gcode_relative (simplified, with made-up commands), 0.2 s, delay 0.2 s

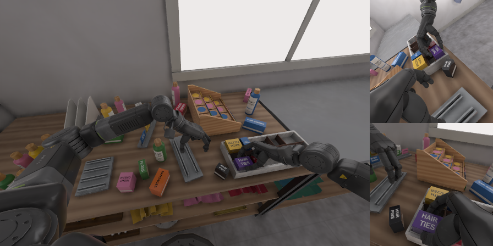R 453 -89 69, -25 44 -86, 87 50 0, 39, tips 15 20 125, 24 73 126, 6 74 125, -10 43 56, -22 42 51. L 425 113 99, -11 -6 -99, -46 89 0, 77, tips 15 -1 124, 24 -93 125, 7 -92 125, -10 -41 66, -21 -39 60. Base. Head 20 40. Camera 104 28 560, 68 26 -69, 33 -94 -2

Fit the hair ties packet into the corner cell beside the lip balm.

T1 G91 G1 X-0.3 Y0.0 Z14.1 A0.0 B0.0 C0.0 S52.3
T1 M100 (thumb) -0.1 -6.0 0.0
T1 M100 (index) 0.0 6.6 0.0
T1 M100 (middle) 0.0 6.6 0.0
T1 M100 (ring) 0.2 -1.8 2.8
T1 M100 (little) -0.2 -0.2 2.1
T2 G91 G1 X-14.4 Y21.9 Z10.1 A0.1 B-0.6 C-8.2 S76.9
